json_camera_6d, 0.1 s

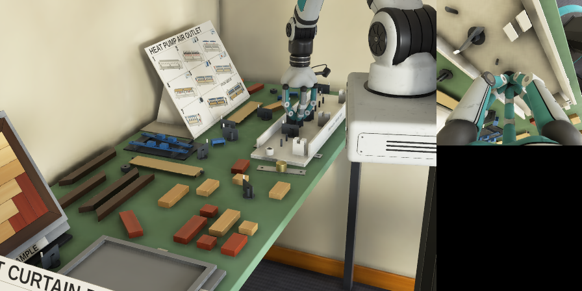R 235 -92 1773, 0 94 34, -44 31 -84, 9, tips 0 -13 146, 12 -4 147, 7 10 147, -7 10 147, -12 -4 147. Base. Camera 688, -3 -92 -40
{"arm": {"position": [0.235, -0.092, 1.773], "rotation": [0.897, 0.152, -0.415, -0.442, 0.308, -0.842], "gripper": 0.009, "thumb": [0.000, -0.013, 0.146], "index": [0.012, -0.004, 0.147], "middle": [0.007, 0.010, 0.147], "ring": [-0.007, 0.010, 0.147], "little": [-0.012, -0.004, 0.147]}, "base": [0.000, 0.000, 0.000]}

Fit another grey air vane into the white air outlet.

{"arm": {"position": [0.235, -0.087, 1.775], "rotation": [0.897, 0.153, -0.415, -0.442, 0.308, -0.842], "gripper": 0.000, "thumb": [0.000, -0.012, 0.147], "index": [0.010, 0.003, 0.145], "middle": [0.005, 0.003, 0.143], "ring": [-0.006, 0.003, 0.144], "little": [-0.009, 0.002, 0.144]}, "base": [0.000, 0.000, 0.000]}
